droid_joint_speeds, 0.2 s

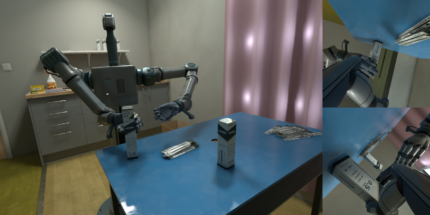R joints 118 8 34 118 -48 81 -143, 553 73 112, 100 4 2, -4 100 -3, 38, tips 15 18 122, 21 71 123, 4 70 123, -12 70 119, -28 69 108. L joints 49 100 101 129 -135 34 -117, 502 237 153, 91 -20 37, 0 88 47, 64, tips 15 -8 122, 21 -87 123, 4 -87 123, -12 -88 120, -27 -88 105. Torso joints 733. Camera 1237 88 357, -96 16 -23, 18 98 -6

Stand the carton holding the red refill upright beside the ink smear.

[0.00, 0.00, 0.00, 0.00, 0.00, 0.00, 0.00, 0.62, 0.004, -0.045, 0.008, -0.001, 0.028, 0.003, 0.004, 0.017, 0.004, 0.000, 0.000, 0.000, 0.000, 0.000, 0.000, 0.00, 0.01, 0.00, 0.01, 0.00, 0.00, 0.00, 0.31, 0.000, 0.000, 0.000, 0.000, 0.000, 0.000, 0.000, 0.000, 0.000, 0.000, 0.000, 0.000, 0.000, 0.000, 0.000, 0.000]
